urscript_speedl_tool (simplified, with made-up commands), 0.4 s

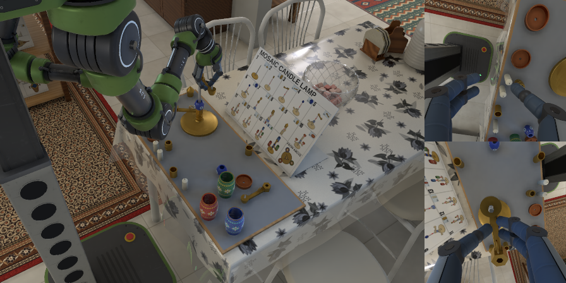R 12 876 1120, -3 100 -5, -91 -5 -40, 6, tips 0 -13 145, 12 10 146, -12 11 146. L -226 973 1022, -1 100 0, 78 1 63, 49, tips 0 33 145, 12 -32 147, -12 -33 147. Base. Camera 1892, 2 72 69, 100 -3 0

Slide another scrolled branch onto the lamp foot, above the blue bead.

right: speedl(in_tool([-0.002, -0.002, 0.026, 0.00, 0.00, 0.00]), a=5)
right: rq_move(255)
right: set_thumb([0.000, 0.000, 0.000])
right: set_index([0.000, 0.000, 0.000])
right: set_middle([0.000, -0.003, -0.002])
left: speedl(in_tool([0.000, 0.000, 0.000, 0.00, 0.00, 0.00]), a=5)
left: rq_move(155)
left: set_thumb([0.000, 0.000, 0.000])
left: set_index([0.000, 0.000, 0.000])
left: set_middle([0.000, 0.000, 0.000])
set_base([0.000, 0.000, 0.000])
